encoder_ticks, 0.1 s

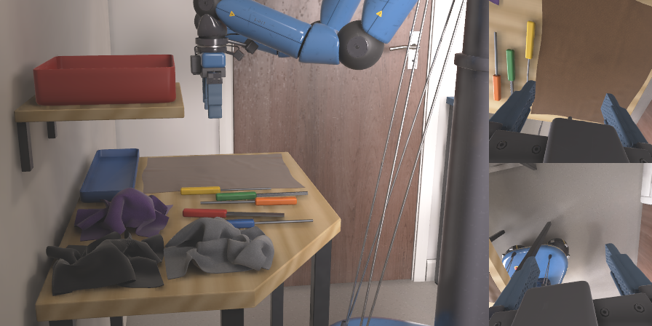R joints 22 17 87 0 -104 -22, 507 -386 106, 0 0 -100, 0 -100 0, 94. L joints -22 23 88 0 -112 22, 531 33 162, 0 0 -100, 0 -100 0, 94. Torso joints 778. Base. Camera 638 1354 402, -13 -96 -27, -99 13 0
2296,2245,3038,2048,860,1800,94,1796,2314,3051,2048,779,2300,94,778,0,0,2048

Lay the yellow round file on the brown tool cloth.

2295,2245,3038,2048,860,1801,94,1817,2302,3044,2049,798,2274,89,778,0,0,2048
